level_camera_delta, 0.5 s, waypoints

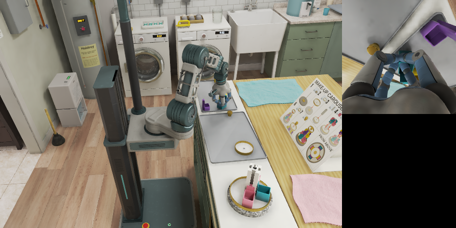R 261 905 1338, 12 99 12, -1 -12 99, 3, tips 0 -9 157, 12 0 157, 0 13 158, -11 0 158. Base. Camera 961, -3 59 81, 100 5 0

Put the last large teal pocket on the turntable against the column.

R508452456500504500497t500510494i484500490m500481490r519500489
